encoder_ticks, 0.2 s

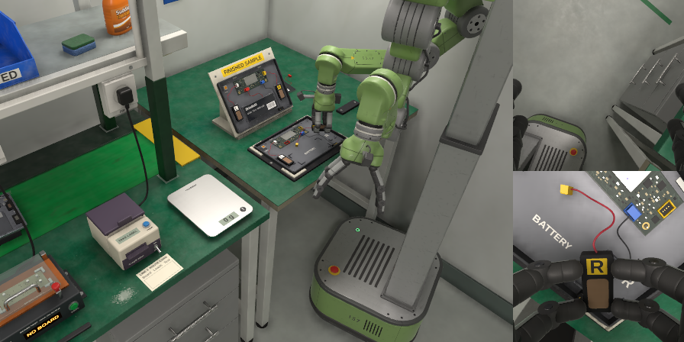R joints -45 -37 76 58 140 119 -116, 321 45 830, 0 1 -100, 51 -86 -1, 20, tips 18 -19 130, 18 17 130, -18 18 130, -18 -18 130. L joints 94 -34 52 122 106 164 -147, 58 508 1012, -3 38 -93, 93 34 11, 126, tips 18 74 147, 18 -74 147, -18 -74 147, -18 74 147. Torso joints 736. Base. Camera -131 1280 1746, 37 -66 -65, -86 -51 3
1537,1621,2917,2709,3644,3398,729,20,18,-19,130,18,17,130,-18,18,130,-18,-18,130,3119,1660,2644,3436,3253,3910,377,126,18,74,147,18,-74,147,-18,-74,147,-18,74,147,736,0,0,2048

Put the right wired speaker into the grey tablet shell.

1548,1590,2882,2756,3659,3368,848,6,18,-14,128,18,8,126,-18,9,126,-18,-8,125,3119,1660,2643,3436,3254,3910,377,126,18,74,147,18,-74,147,-18,-74,147,-18,74,147,736,0,0,2048
